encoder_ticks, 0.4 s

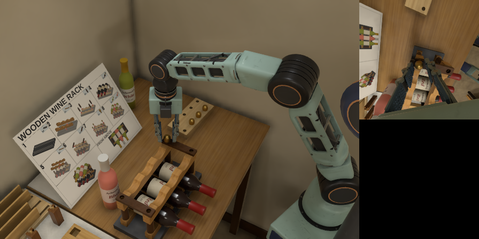R joints -43 26 -25 87 11 69 56, 501 215 180, 0 -1 -100, -64 -77 0, 33. Torso joints 307. Base. Camera -145 724 1070, 53 -47 -71, -65 -76 0
1556,2344,1761,3039,2174,2837,2689,33,307,0,0,2048

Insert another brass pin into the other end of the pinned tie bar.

1556,2341,1760,3033,2172,2846,2691,36,307,0,0,2048
